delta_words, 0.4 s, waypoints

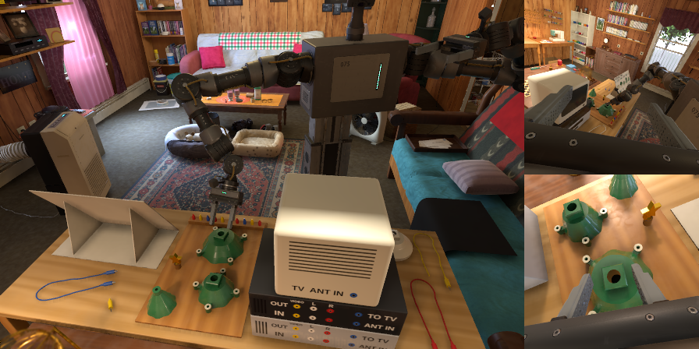R -169 724 811, -22 77 -60, -94 0 35, 58. L 492 209 934, -95 14 -29, -29 0 96, 110. Camera 1600, -2 54 84, 100 3 0

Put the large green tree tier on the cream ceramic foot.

R left 2 down 38 near 8 tipleft 1 L near 1 tipaway 0
